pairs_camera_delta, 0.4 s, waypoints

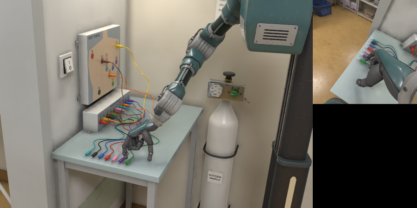R -67 187 1270, -3 100 0, -98 -3 20, 48, tips 15 4 124, 14 90 124, 6 43 74, -10 40 66, -21 39 59. Base. Camera 656, 4 -93 -36

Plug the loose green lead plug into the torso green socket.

position x=-1 y=+3 z=+2 rotation rx=+0.1 ry=+0.0 rz=+0.0 grip=-3 thumb thumb_x=+0 thumb_y=+3 thumb_z=-5 index index_x=+1 index_y=-3 index_z=-4 middle middle_x=+0 middle_y=+0 middle_z=+0 ring ring_x=+0 ring_y=+0 ring_z=+0 little little_x=+1 little_y=+0 little_z=-1 | base forward=+0 left=+0 turn_left=+0.0
